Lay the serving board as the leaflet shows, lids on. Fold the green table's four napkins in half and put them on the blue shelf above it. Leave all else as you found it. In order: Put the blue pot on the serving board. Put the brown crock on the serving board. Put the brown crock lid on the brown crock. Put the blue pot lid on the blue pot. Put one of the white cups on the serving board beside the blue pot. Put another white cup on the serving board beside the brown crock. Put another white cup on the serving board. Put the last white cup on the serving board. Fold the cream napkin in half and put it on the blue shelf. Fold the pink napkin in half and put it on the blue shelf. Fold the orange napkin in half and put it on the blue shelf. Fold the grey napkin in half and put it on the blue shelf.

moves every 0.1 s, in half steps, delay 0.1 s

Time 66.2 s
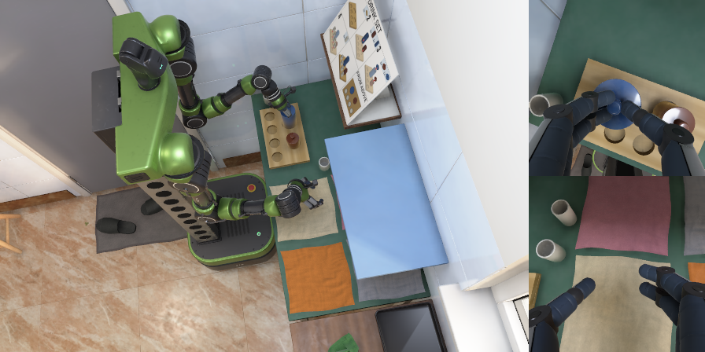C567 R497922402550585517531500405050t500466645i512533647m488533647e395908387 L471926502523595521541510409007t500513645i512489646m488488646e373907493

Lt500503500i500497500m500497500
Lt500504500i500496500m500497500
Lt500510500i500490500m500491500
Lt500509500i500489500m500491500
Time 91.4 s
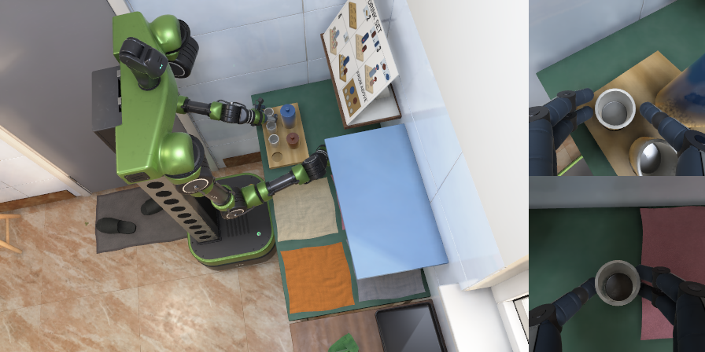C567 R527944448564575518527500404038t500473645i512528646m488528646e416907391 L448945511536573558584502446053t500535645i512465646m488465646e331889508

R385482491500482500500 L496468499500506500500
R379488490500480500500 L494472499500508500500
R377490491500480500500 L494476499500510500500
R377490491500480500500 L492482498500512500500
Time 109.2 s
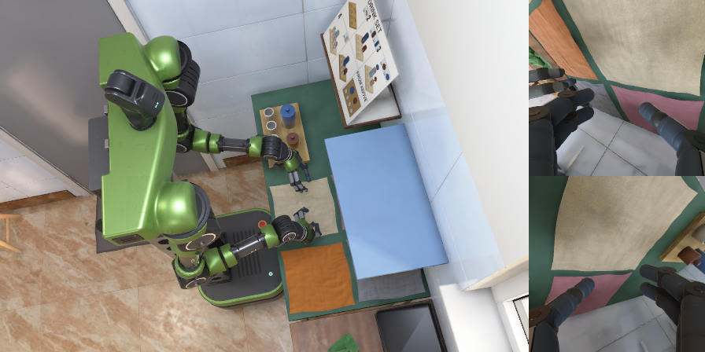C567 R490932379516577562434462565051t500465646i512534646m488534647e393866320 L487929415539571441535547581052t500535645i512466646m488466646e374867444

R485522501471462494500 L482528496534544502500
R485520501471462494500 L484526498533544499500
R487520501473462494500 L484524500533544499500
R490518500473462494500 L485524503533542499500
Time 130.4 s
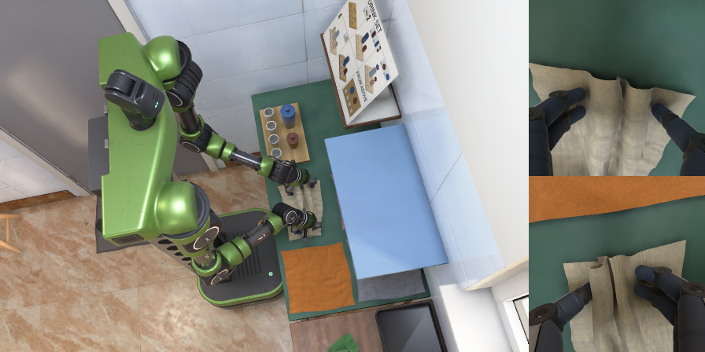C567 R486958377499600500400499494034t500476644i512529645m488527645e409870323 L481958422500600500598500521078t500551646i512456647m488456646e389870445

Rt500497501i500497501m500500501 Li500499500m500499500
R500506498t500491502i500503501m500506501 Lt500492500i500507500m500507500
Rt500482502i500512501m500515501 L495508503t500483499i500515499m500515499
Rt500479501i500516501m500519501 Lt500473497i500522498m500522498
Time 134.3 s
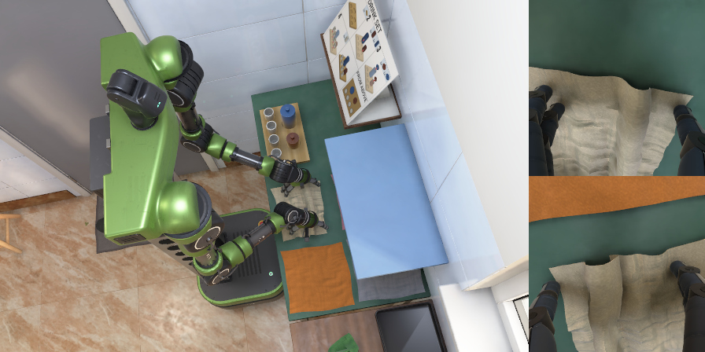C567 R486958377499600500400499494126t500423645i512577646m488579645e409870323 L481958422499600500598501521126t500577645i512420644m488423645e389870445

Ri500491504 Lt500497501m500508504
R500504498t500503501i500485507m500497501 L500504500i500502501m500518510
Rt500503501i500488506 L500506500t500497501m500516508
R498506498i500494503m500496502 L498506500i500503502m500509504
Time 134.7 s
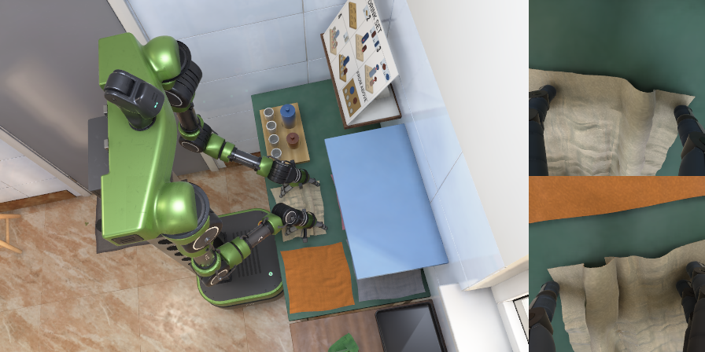C567 R486958377500600500400500494126t500424645i512580644m488577646e409870323 L481958422500600500598500521126t500576645i512424646m488417643e388870446

Ri500496502m500495502 Li500504502
Rt500503502 Lt500497502
Ri500495502m500494502 Li500505502m500504502
Ri500494502 Lm500504502
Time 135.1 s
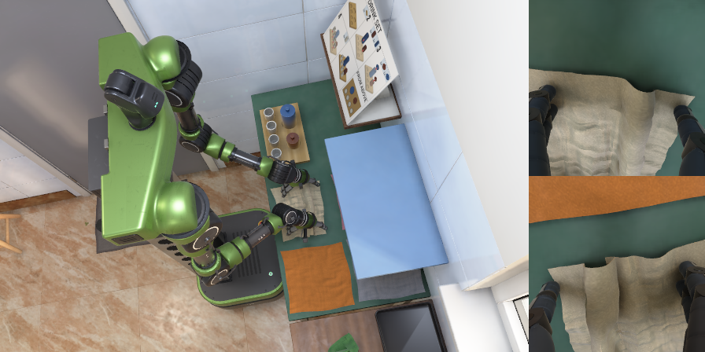C567 R486958377500600500400500494126t500424645i512577645m488576646e409870323 L481958422500600500598500521126t500576645i512424646m488423646e389870446

Rm500494502 Li500505502m500504502
Rt500504501i500494502 Li500506502m500505502
Rt500505502i500494503
R500506498i500494503 Lt500496502i500506502
R500492500t500505502i500493503m500494503 L500494500m500506501
R500476500498498500500t500506501i500492502m500493502 L500478500t500494501i500507501m500507501
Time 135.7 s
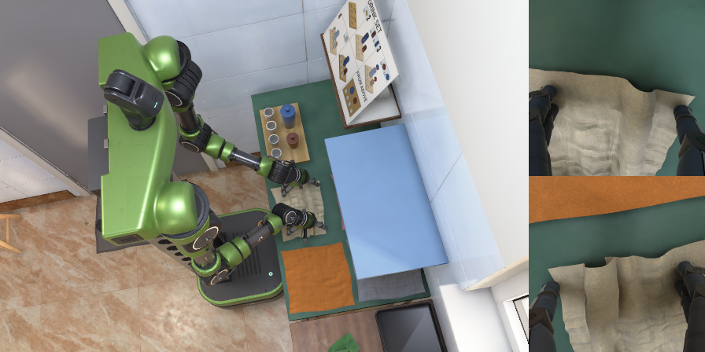C567 R486958377500600500400500494126t500424645i512576646m488575646e409870323 L481958422500600500598500521126t500576645i512425646m488424646e389870446

R502472500t500509503i500492503m500492503 L502474500t500491503i500507502m500507502
R504476501t500518505i500487504m500486504 Lt500482504i500512503m500512503
R504486501t500529505i500479504m500479504 L502488500t500473504i500519504m500520504
R504494501t500498497i500501497m500501497 L504494499t500502497i500500498m500500498
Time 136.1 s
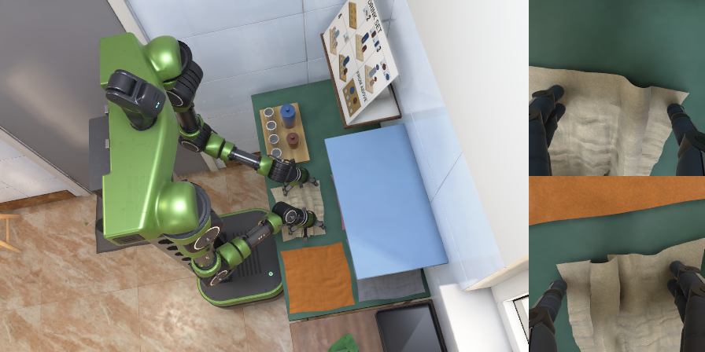C567 R486955377500600500400500493115t500434648i512567649m488565649e408870322 L481955422500600500598500521116t500566648i512433648m488433648e388870446

R504498501t500491496i500508497m500509497 L506498499t500509496i500495497m500495497
R506500501t500492498i500506498m500507498 L506500499t500510497i500493498m500493498
Rt500497497i500501497m500501497 Lt500505497i500496498m500496498
R504500501t500502498i500493498m500493498 L504500499t500499500i500501500m500501500
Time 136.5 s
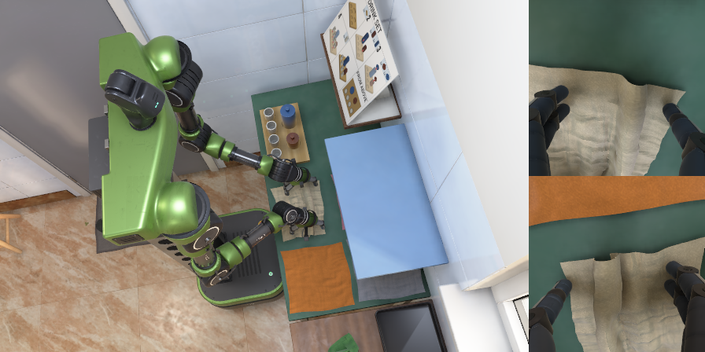C567 R487955377500600499400500493110t500437648i512565648m488565649e408870322 L482955422500600500598500521111t500564647i512436648m488436648e388870446

R504500501t500505498i500493498m500493498 L504500499t500491501i500508501m500508501
R504500501t500502500i500499500m500499500 L506498499t500496499i500503499m500503499
R504500501t500512501i500492501m500492501 Li500502499m500502499
R504500501t500504500i500494500m500494500 L506498499t500500499i500501499m500501499
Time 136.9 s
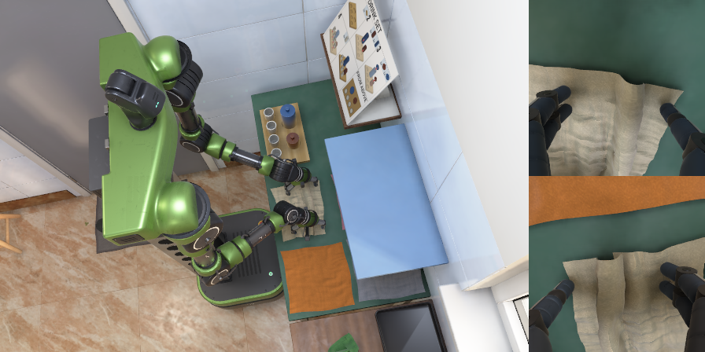C567 R488955377500600500400500493099t500441646i512557647m488557647e409870323 L483955422500600500598500521101t500559647i512441648m488441648e389870445

R506498501t500509499i500489499m500490499 Lt500496500i500503500m500504500
R506498501t500502500i500498500m500498500 L506500499t500495500i500504500m500504500
R506498501t500513499i500491500m500491500 Li500504500m500504500
R504500501t500504500i500495500m500495500 L506500501t500496500i500506500m500504500
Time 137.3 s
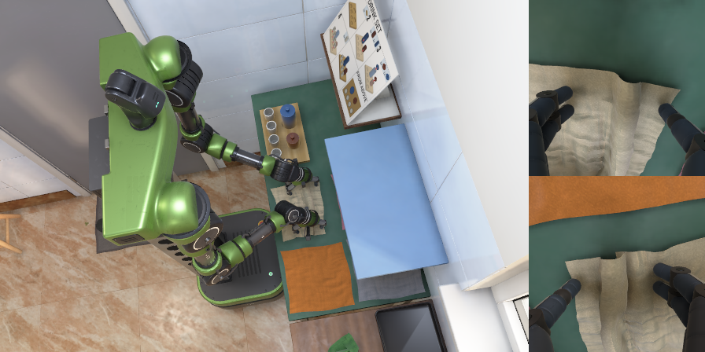C567 R489955377500600500400500493082t500450646i512549647m488549647e409870324 L484955422500600500598500521097t500557646i512442647m488443647e390870445

R504500501t500509499i500489499m500489499 L504500501t500495500i500504500m500504500
R503500503t500506499i500494499m500494499 L504500501t500495500i500504500m500504500
R505498503t500501500i500499500m500499500 L504500499t500496500i500504500m500504500
Rt500504500i500497500m500497500 L504500499i500504500m500504500
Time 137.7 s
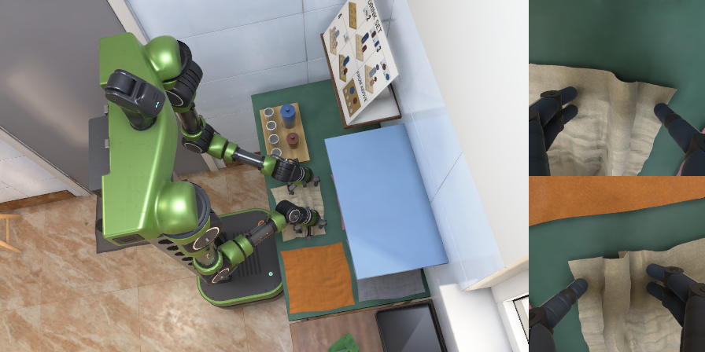C567 R490955378500600499400500493064t500459645i512540646m488540646e410870324 L485955422500600500598500521087t500552646i512447647m488447647e391870445

R504498501t500513498i500489499m500489499 Lt500494500i500504500m500504500
Rt500503500i500498500m500498500 Lt500499500i500501500m500501500
Rt500498500 L500498500t500495500i500504500m500504500
R498500500i500504501m500504501 Lt500502500i500501500m500501500
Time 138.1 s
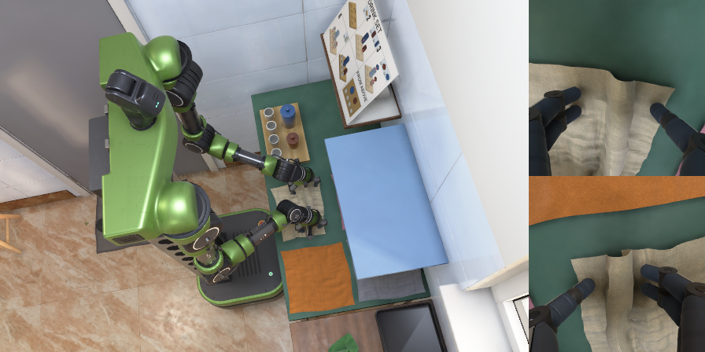C567 R491955378500600499400500493050t500467645i512534646m488534646e411870325 L485955422500600500598500521079t500547646i512451647m488451647e391870444

R498510500 L500508500
R498522500 L498520500i500499500
R498524500 L498522500
L498516500
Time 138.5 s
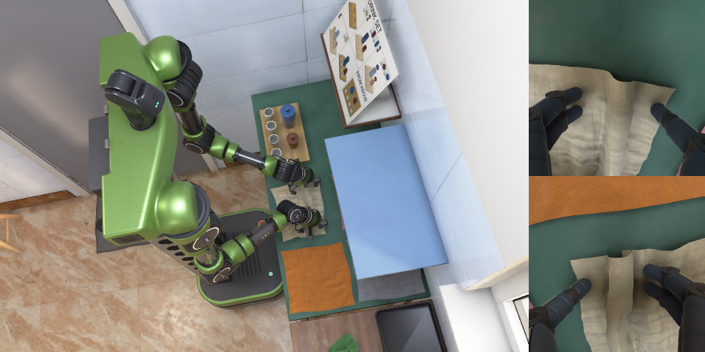C567 R491956378500600499400500493060t500461645i512538647m488538647e411870325 L486956422500600500598500521079t500549646i512453647m488453647e392870444

hold
hold
hold
hold
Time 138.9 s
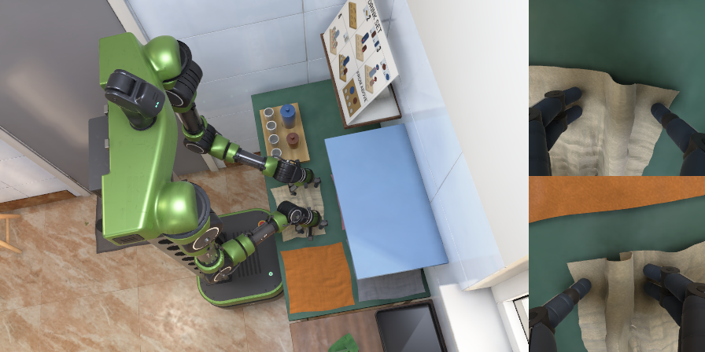C567 R491958378500600499400500493059t500461645i512538647m488538647e411870326 L486958422500600500598500521080t500549646i512452647m488452647e392870444

R498504500 L498504500m500499500
L498506500
R498506500
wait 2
Lt500501500
hold
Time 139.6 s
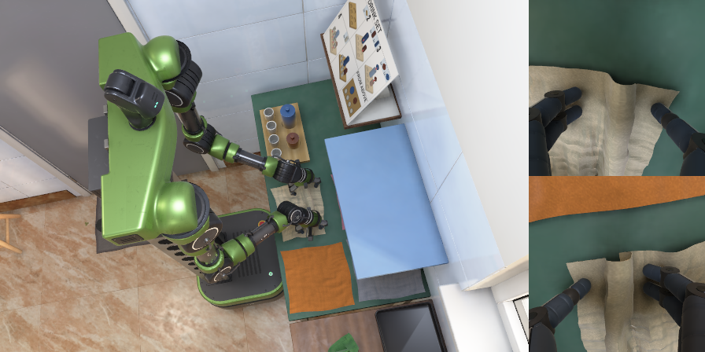C567 R490958378499600500400499493059t500461645i512538646m488538646e412870326 L486958422500600500598500521080t500549646i512452647m488452646e393870444

hold
Ri500501500
Rm500501500
R498504500
Rt500492500i500508500m500508500 Lt500509500i500493500m500492500
Rt500481500i500519500m500519500 L498508500t500519499i500482499m500481499
R498506500t500470499i500531499m500531499 L498506500t500530497i500475499m500474499
Rt500466497i500539496m500538496 Lt500520499i500471497m500470497
Rt500480500i500542492m500540492 Lt500509500i500485498m500471495
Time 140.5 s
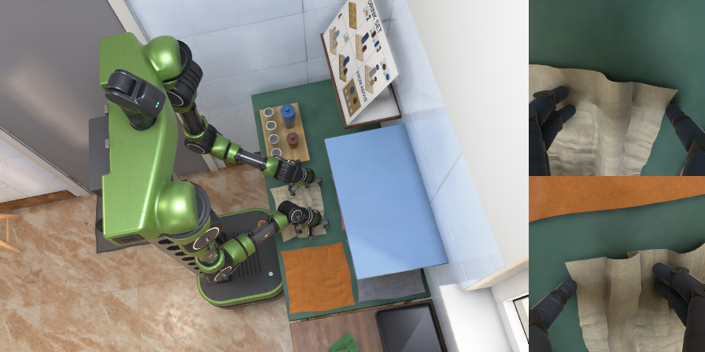C567 R491958378500600500400500493099t500439645i512552647m488557647e412870326 L486958422499600500598501521119t500571645i512433647m488439648e393870444

Rt500492500i500537489m500517497 L492504500i500496500m500479493
Ri500518492m500499502 L494504501i500503502
Rt500501501i500492504m500489505 Lm500506503
R500504500i500484508 L498506500t500498501i500503501m500511505
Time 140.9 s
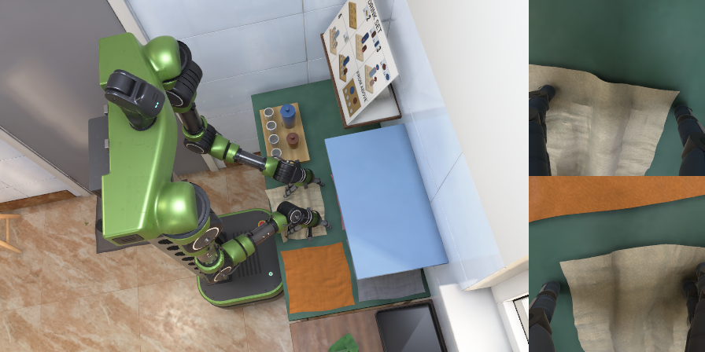C567 R490959378500600499400500493126t500424645i512591638m488581644e412870326 L485958422500600500598500521126t500577645i512424646m488412641e393870444

R500506500i500485507m500494502 Li500504501m500512505
R500508500m500494503 L498506502m500507502
Rt500502501i500494503m500493503 L498506502t500497502i500505502m500505502
Ri500493503m500493503 Lm500506502
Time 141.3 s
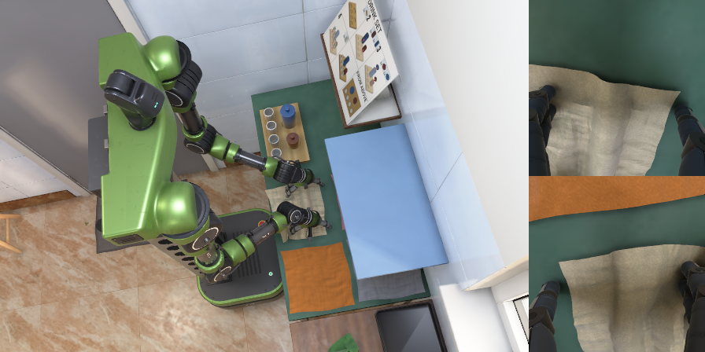C567 R490959378500600499400500493126t500423645i512579644m488578645e412870326 L485958422499600500598501521126t500577645i512424645m488422645e393870444

Rm500492503 Lt500496502
Rt500503501i500492503m500491503 Li500505503m500506503
Ri500491503 Lt500496502i500506503m500506503
Ri500490504m500491503 Lt500496502m500507503
Rt500504501i500490504m500491503
Rt500504502i500489505m500490504 Lt500495501i500507502m500508502
R502504500 L500504502
R502496500t500505502i500488504m500490504 L500498502
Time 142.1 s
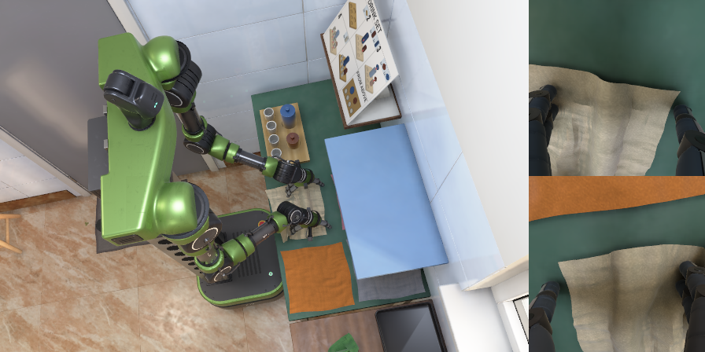C567 R490959378499600499400499493126t500423645i512577645m488576646e412870326 L485958422499600500598501521126t500576645i512424646m488424646e393870444

R500486500i500488504 L500486500t500495502i500507503m500507502
R498474500500500500500i500488504 L498474500500500500500m500506502
R494466501500500502500 L494466499499500504500m500503501
R485466501500502510500t500498499i500502499m500502499 L489466495498498510500t500502499i500498499m500497499
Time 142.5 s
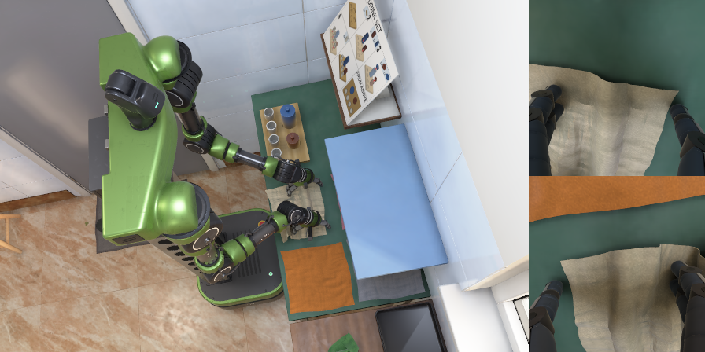C567 R490957378499600500400499493123t500428646i512568649m488568649e411870325 L485957422499600500598501521124t500572647i512430648m488431648e392870444

R475472503501502515500t500497499i500507498m500506498 L481472494497498516500t500504499i500496498m500495499
R469478503500502520500i500508497m500507497 L475480490494498519500i500495498m500495499
R469486503499500522500m500505498 L475488490493500521500
R474496505500500520500i500503499 L479500491496500520500
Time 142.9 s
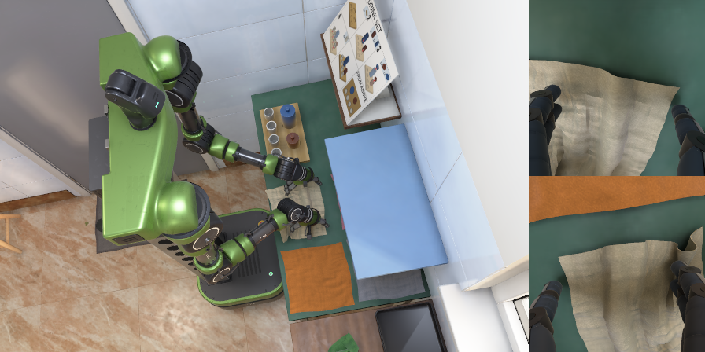C567 R487953378493600500400493494126t500425646i512571648m488571648e410870325 L483952421493600498597507522126t500575646i512428647m488427647e392870444

R481508504 L485510493497500514500
R487518501500500508500 L491518496498500508500
R492520500 L492520498
L496514499
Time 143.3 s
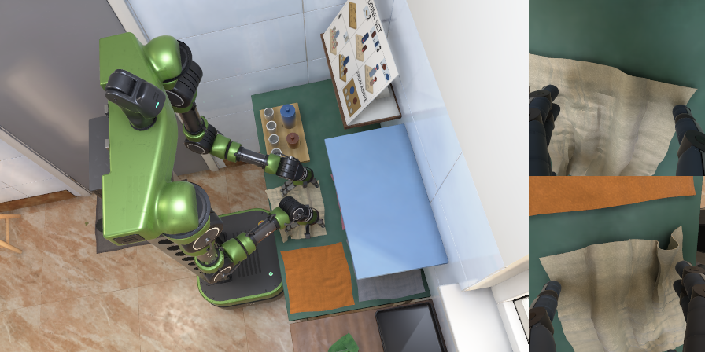C567 R484953379484599499401484494126t500425645i512574647m488574647e411870326 L480953420484599496596516522126t500575646i512426647m488426647e393870444

hold
hold
hold
hold
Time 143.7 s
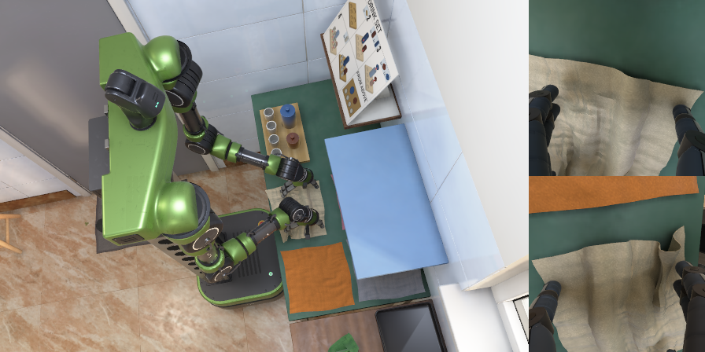C567 R484955379484599499402484494126t500425645i512574647m488574647e412870326 L480955420484599496596516522126t500575646i512426647m488426647e394870443

R498502500 L498502500
R498504500 Lt500500499
L498504500
R498504500 L498502500500500502500t500499499
L498502500t500499500
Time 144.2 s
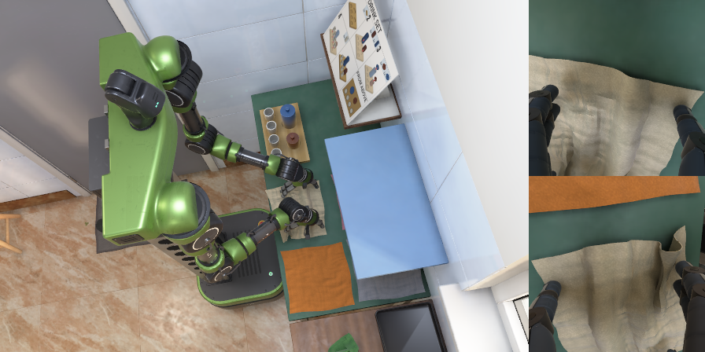C567 R484955379484599499401484494126t500425645i512574647m488574647e412870326 L480955420484599496596516522126t500576645i512426647m488426647e394870443

L498502500
R498504500500500502500
Lt500498501
R498502500
L498504500t500498502
R502502500 L500504500
R508504502 L504504501
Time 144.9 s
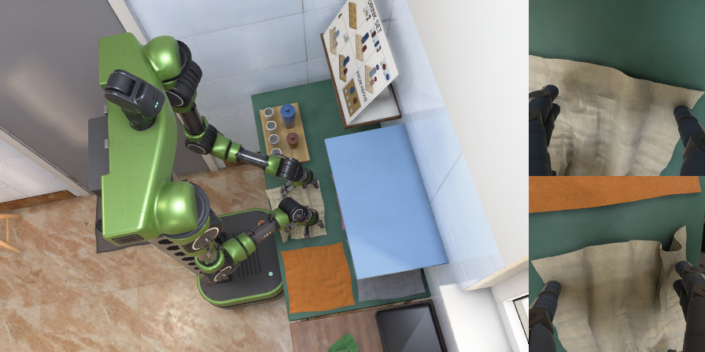C567 R483955379484599499401484494126t500425645i512574647m488574647e412870326 L480955420484599496596516522126t500576645i512426647m488426647e394870443

R514504503 L508504502t500498501
R518504504 L510504502
R520506502t500498499 L512504503
R518504502 L514506503
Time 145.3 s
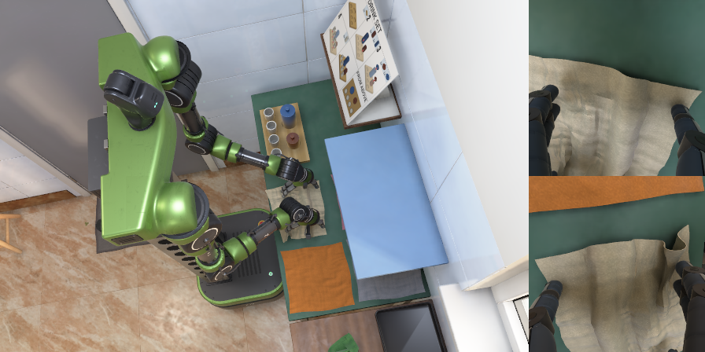C567 R485955379484599499401484494126t500426646i512574647m488574646e413870327 L481955420485599496596515522126t500573647i512426647m488426647e394870443

R518506502t500497499 L514506501t500502499
R520506502 L514506501t500505498
R521506505t500494498 L516506502t500507497
R521506505 L516504502t500509496
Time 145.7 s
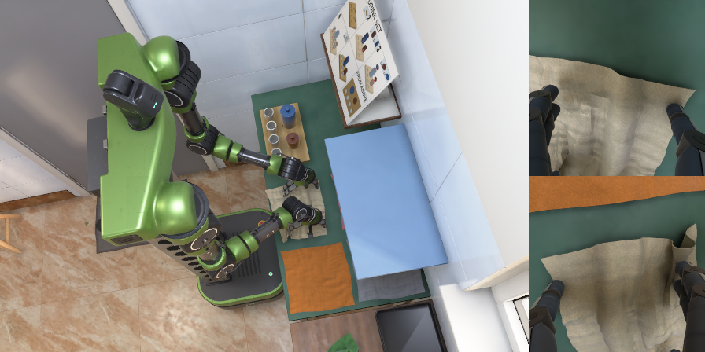C567 R487955379485599499401485494126t500428647i512574647m488574646e414870328 L482955420485599496596515522126t500569648i512426647m488426647e396871443

R522506503t500493497 L516504503t500510496
R520506502 L516504503t500510496
R520506502 L516504502
R520504502t500494497 L516504502
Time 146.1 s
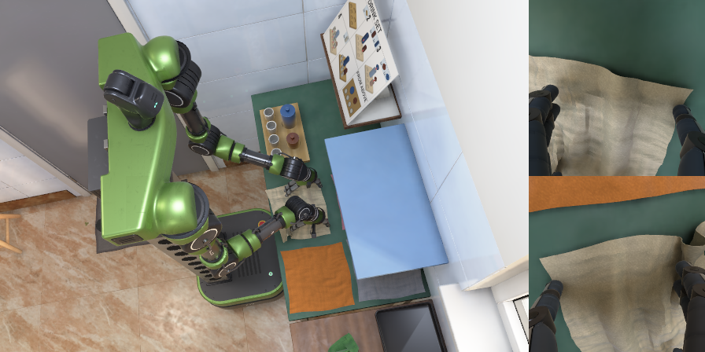C567 R490955380485599499401485494126t500426646i512574647m488574646e416871330 L484955421485599496596516522126t500576645i512426647m488426647e397871442

R520504502 L514504501
R520506502 L514504501
R520506502 L514504503t500502499
R520506502 L512504503
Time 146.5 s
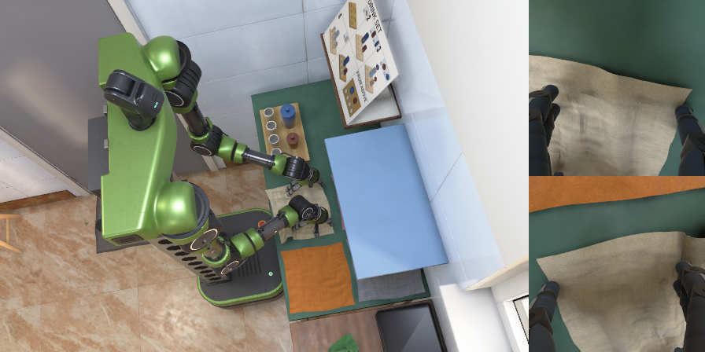C567 R493955380484599499401484494126t500424645i512574647m488574646e418871331 L486955421485599496596516522126t500578644i512426647m488426647e399871442

R520506502 L512504503t500499500
R520506502 L512506503
Rt500496498 L510506502t500499500
hold
